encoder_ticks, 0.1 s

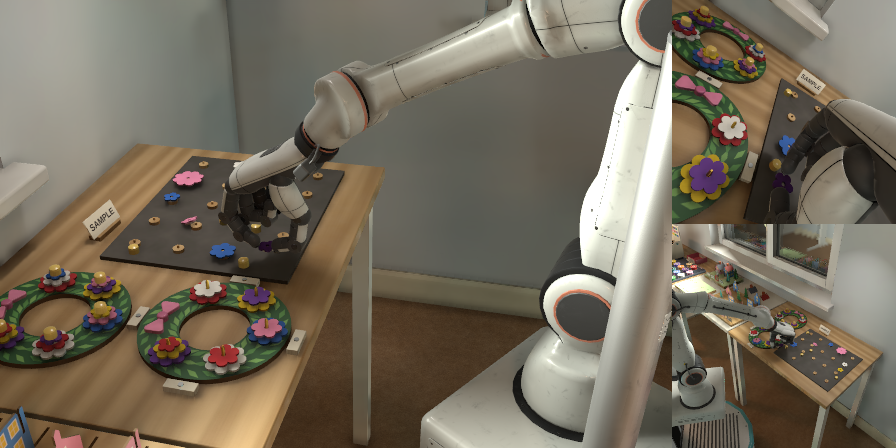R joints -17 -10 130 2 27 -20, 512 178 48, 1 0 -100, 92 40 1, 9, tips 25 43 155, 25 85 157, 9 62 98, -14 58 87, -31 57 79. Torso joints 271. Base. Camera -297 754 683, 64 -57 -52, -67 -74 -2
1850,1930,3525,2066,2358,1825,9,25,43,155,25,85,157,9,62,98,-14,58,87,-31,57,79,271,0,0,2048

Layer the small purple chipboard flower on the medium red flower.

1747,1893,3538,1882,2386,2075,7,25,45,154,25,84,156,9,62,98,-14,58,88,-29,57,79,271,0,0,2048
